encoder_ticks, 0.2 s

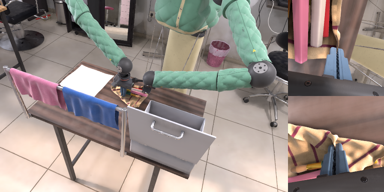R joints 81 24 -118 106 71 -62 73, 625 6 780, 0 0 -100, 28 -96 0, 2. L joints 68 45 -107 114 100 -59 -10, 488 85 795, -48 -35 -80, -79 -23 57, 2. Torso joints 780. Camera 1330 587 1653, -62 -38 -69, -60 80 10
2972,2319,704,3253,2857,1337,2877,2,2822,2556,835,3345,3183,1380,1930,2,780

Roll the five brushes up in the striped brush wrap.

2976,2322,707,3255,2861,1335,2874,5,2822,2556,835,3345,3183,1380,1930,4,781
